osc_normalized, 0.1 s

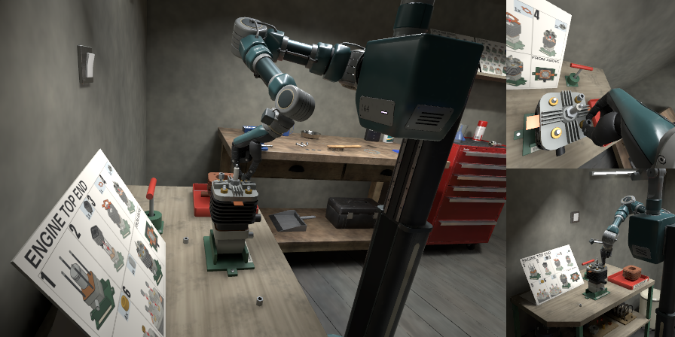R 404 -46 1021, -1 0 -100, 75 -66 -1, 2, tips 15 34 124, 16 57 124, 7 45 63, -11 43 56, -22 41 51. Base. Camera 574 645 1265, -26 -92 -30, -97 23 12

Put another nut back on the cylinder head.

[0.001, -0.002, 0.002, -0.004, -0.003, -0.254, 1.00, 0.000, 0.000, 0.000, 0.000, 0.000, 0.000, 0.000, 0.000, 0.000, 0.000, 0.000, 0.000, 0.000, 0.000, 0.000, 0.000, 0.000, 0.000]
